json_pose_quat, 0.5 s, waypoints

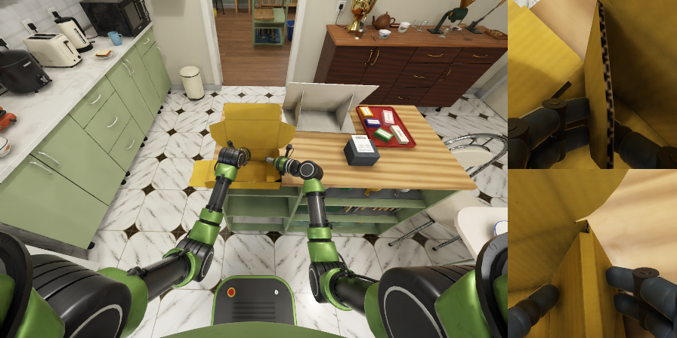R 651 -109 50, 71 14 -69, -4 -97 -24, 36, tips 0 -34 144, 12 18 144, -12 22 145. L 655 91 23, 38 29 -88, 62 -79 0, 0, tips 0 6 144, 12 -8 145, -12 -7 144. Base. Head 0 54. Camera 102 -1 746, 58 0 -81, 0 -100 0
{"right": {"position": [0.651, -0.109, 0.050], "rotation": [0.102, -0.916, 0.066, -0.382], "gripper": 0.036, "thumb": [0.000, -0.034, 0.144], "index": [0.012, 0.018, 0.144], "middle": [-0.012, 0.022, 0.145]}, "left": {"position": [0.655, 0.091, 0.023], "rotation": [0.077, -0.917, -0.316, -0.231], "gripper": 0.000, "thumb": [0.000, 0.006, 0.144], "index": [0.012, -0.008, 0.145], "middle": [-0.012, -0.007, 0.144]}, "base": [0.000, 0.000, 0.000], "head": [0.001, 0.949]}

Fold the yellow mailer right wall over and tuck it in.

{"right": {"position": [0.652, -0.112, 0.049], "rotation": [0.103, -0.916, 0.065, -0.381], "gripper": 0.016, "thumb": [0.000, -0.031, 0.144], "index": [0.012, 0.006, 0.139], "middle": [-0.012, 0.005, 0.139]}, "left": {"position": [0.656, 0.089, 0.021], "rotation": [0.075, -0.920, -0.315, -0.221], "gripper": 0.005, "thumb": [0.000, 0.010, 0.144], "index": [0.012, -0.013, 0.146], "middle": [-0.012, -0.011, 0.144]}}
